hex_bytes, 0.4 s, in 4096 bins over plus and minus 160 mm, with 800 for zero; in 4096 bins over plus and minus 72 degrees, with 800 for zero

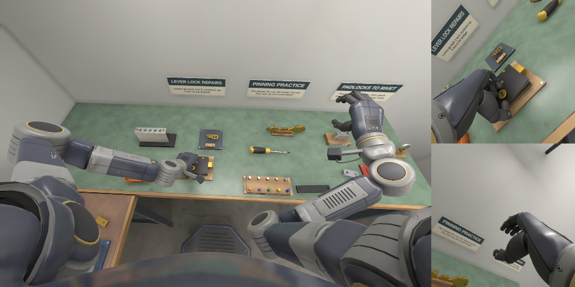R 382 384 357, 8 64 76, 7 -77 64, 50, tips 15 14 124, 21 79 126, 4 79 125, -12 80 122, -28 82 109. L -106 703 301, 0 100 0, -31 0 -95, 18, tips 16 -24 107, 17 -71 108, 6 -43 74, -10 -40 65, -21 -39 58. Base. Head 3 58. Camera 739, 0 85 53, 100 0 0

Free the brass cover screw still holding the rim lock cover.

80080080080080080079E8008008008008008008008008008008008008008008008067FD7857FF8007F9CEE80080080080080080080080080080080080080180480E800800800800800
